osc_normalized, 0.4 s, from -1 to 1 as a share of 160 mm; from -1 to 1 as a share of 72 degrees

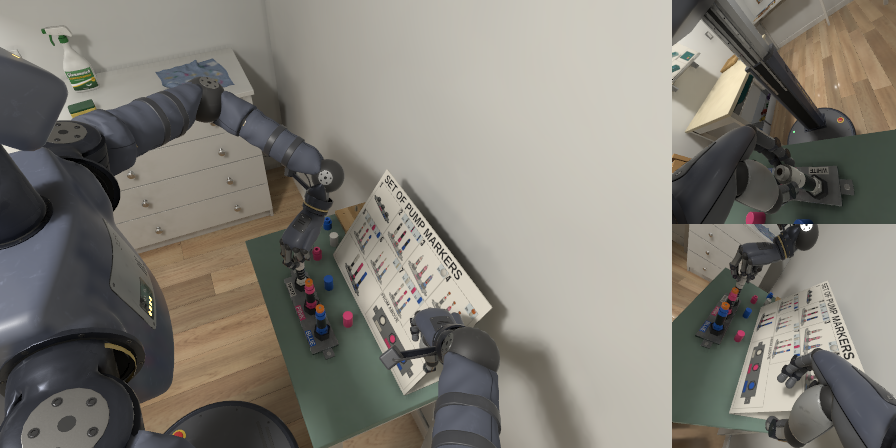R 519 -157 202, 0 0 -100, 34 94 0, 45, tips 15 16 124, 23 77 125, 6 77 125, -10 40 66, -22 40 60. L 405 204 127, -1 -1 -100, 90 44 -1, 17, tips 15 -30 125, 24 -61 126, 6 -62 125, -10 -43 56, -22 -42 51. Camera 243 -423 929, 26 63 -73, 91 -41 -3

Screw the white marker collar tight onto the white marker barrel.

[0.000, 0.000, 0.000, 0.000, 0.000, 0.000, 0.05, 0.000, 0.000, 0.000, 0.000, 0.000, 0.000, 0.000, 0.000, 0.000, 0.000, 0.000, 0.000, 0.000, 0.000, 0.000, 0.002, 0.007, 0.000, -0.001, -0.006, -0.644, 0.95, 0.000, 0.000, 0.000, 0.000, 0.000, 0.000, 0.000, 0.000, 0.000, 0.000, 0.000, 0.000, 0.000, 0.000, 0.000]
